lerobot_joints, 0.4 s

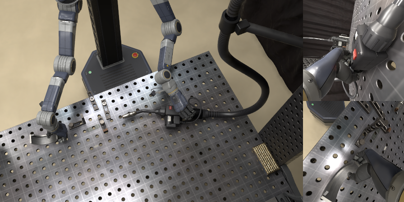R joints 31 63 5 31 1 -93 -122, 547 -525 884, 3 -54 -84, 4 84 -54, 32, tips 15 23 125, 21 71 125, 4 70 126, -13 71 122, -27 73 110. L joints 9 44 -51 57 -24 -53 25, 707 155 884, 38 56 -74, -92 32 -23, 50, tips 15 -16 124, 21 -80 126, 4 -80 126, -12 -75 122, -28 -74 110. Torso joints 621. Camera 1276 -364 2668, -36 19 -91, 41 91 3
{"right_j1.pos": 31.2, "right_j2.pos": 62.6, "right_j3.pos": 5.0, "right_j4.pos": 30.8, "right_j5.pos": 0.8, "right_j6.pos": -93.4, "right_j7.pos": -122.3, "right_grip.pos": 33, "right_thumb_x.pos": 15.2, "right_thumb_y.pos": 23.4, "right_thumb_z.pos": 124.6, "right_index_x.pos": 21.4, "right_index_y.pos": 70.6, "right_index_z.pos": 125.3, "right_middle_x.pos": 4.0, "right_middle_y.pos": 70.3, "right_middle_z.pos": 125.5, "right_ring_x.pos": -12.7, "right_ring_y.pos": 71.1, "right_ring_z.pos": 121.7, "right_little_x.pos": -27.2, "right_little_y.pos": 72.6, "right_little_z.pos": 109.6, "left_j1.pos": 9.1, "left_j2.pos": 43.7, "left_j3.pos": -51.4, "left_j4.pos": 57.0, "left_j5.pos": -24.4, "left_j6.pos": -52.7, "left_j7.pos": 25.2, "left_grip.pos": 52, "left_thumb_x.pos": 14.9, "left_thumb_y.pos": -15.7, "left_thumb_z.pos": 124.2, "left_index_x.pos": 21.0, "left_index_y.pos": -80.0, "left_index_z.pos": 125.5, "left_middle_x.pos": 3.5, "left_middle_y.pos": -80.5, "left_middle_z.pos": 125.8, "left_ring_x.pos": -12.3, "left_ring_y.pos": -74.6, "left_ring_z.pos": 121.7, "left_little_x.pos": -28.0, "left_little_y.pos": -74.2, "left_little_z.pos": 109.6, "t1.pos": 620.8}

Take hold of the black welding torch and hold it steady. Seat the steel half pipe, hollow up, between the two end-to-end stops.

{"right_j1.pos": 30.9, "right_j2.pos": 62.3, "right_j3.pos": 5.8, "right_j4.pos": 31.5, "right_j5.pos": 0.1, "right_j6.pos": -93.4, "right_j7.pos": -116.0, "right_grip.pos": 33, "right_thumb_x.pos": 15.3, "right_thumb_y.pos": 23.4, "right_thumb_z.pos": 124.7, "right_index_x.pos": 21.4, "right_index_y.pos": 71.0, "right_index_z.pos": 125.1, "right_middle_x.pos": 4.5, "right_middle_y.pos": 71.0, "right_middle_z.pos": 125.3, "right_ring_x.pos": -12.6, "right_ring_y.pos": 71.1, "right_ring_z.pos": 121.6, "right_little_x.pos": -27.1, "right_little_y.pos": 72.3, "right_little_z.pos": 109.6, "left_j1.pos": 9.0, "left_j2.pos": 43.7, "left_j3.pos": -51.4, "left_j4.pos": 57.0, "left_j5.pos": -24.4, "left_j6.pos": -53.0, "left_j7.pos": 25.4, "left_grip.pos": 36, "left_thumb_x.pos": 18.0, "left_thumb_y.pos": -41.0, "left_thumb_z.pos": 118.3, "left_index_x.pos": 20.2, "left_index_y.pos": -62.4, "left_index_z.pos": 122.6, "left_middle_x.pos": 3.7, "left_middle_y.pos": -68.8, "left_middle_z.pos": 123.7, "left_ring_x.pos": -12.5, "left_ring_y.pos": -71.8, "left_ring_z.pos": 121.6, "left_little_x.pos": -27.9, "left_little_y.pos": -74.1, "left_little_z.pos": 109.5, "t1.pos": 620.8}
